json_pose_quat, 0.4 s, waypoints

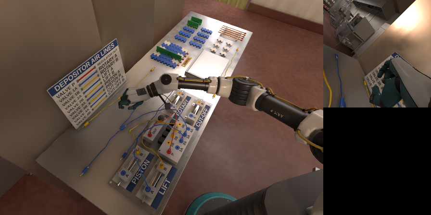R 512 -627 996, 60 -4 -80, 79 16 58, 11, tips 17 28 107, 17 66 108, 6 44 74, -10 40 66, -21 39 60. Base. Camera 516 -131 1688, -20 -55 -81, -96 25 7
{"arm": {"position": [0.512, -0.627, 0.996], "rotation": [0.253, 0.618, 0.720, 0.189], "gripper": 0.011, "thumb": [0.017, 0.028, 0.107], "index": [0.017, 0.066, 0.108], "middle": [0.006, 0.044, 0.074], "ring": [-0.010, 0.040, 0.066], "little": [-0.021, 0.039, 0.060]}, "base": [0.000, 0.000, 0.000]}

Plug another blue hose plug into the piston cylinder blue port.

{"arm": {"position": [0.512, -0.627, 0.956], "rotation": [0.062, 0.762, 0.612, 0.202], "gripper": 0.012, "ring": [-0.010, 0.041, 0.066]}, "base": [0.000, 0.000, 0.001]}
